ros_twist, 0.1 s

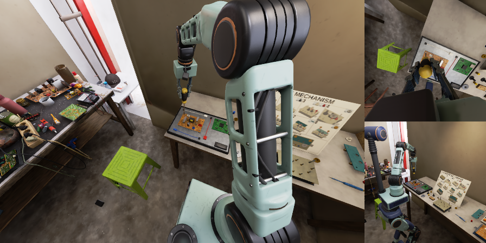R 485 348 1011, 2 2 -100, 61 -79 0, 32. Base. Camera -11 162 1462, 56 22 -80, 37 -93 0

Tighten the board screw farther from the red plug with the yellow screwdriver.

twist: {linear: {x: -0.010, y: -0.002, z: -0.005}, angular: {x: 0.05, y: -0.07, z: 2.10}}
gripper: {position: 0.023}
cmd_vel: {linear: {x: 0.000, y: 0.000}, angular: {z: 0.00}}
